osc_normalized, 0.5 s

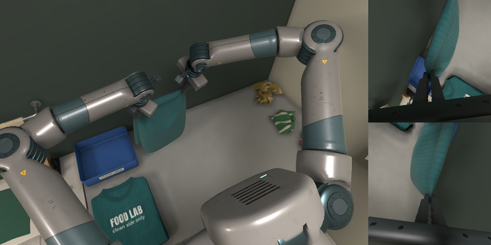R 694 -152 446, 42 9 -90, 87 22 43, 7. L 649 71 445, 43 8 -90, -73 -55 -39, 8. Base. Camera 50 120 1119, 56 -23 -79, -43 -90 -4

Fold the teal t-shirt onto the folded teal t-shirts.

[-0.036, 0.056, 0.005, 0.009, -0.092, -0.253, 0.89, 0.189, 0.075, 0.003, 0.003, -0.092, -0.206, 0.89, 0.000, 0.000, 0.000]
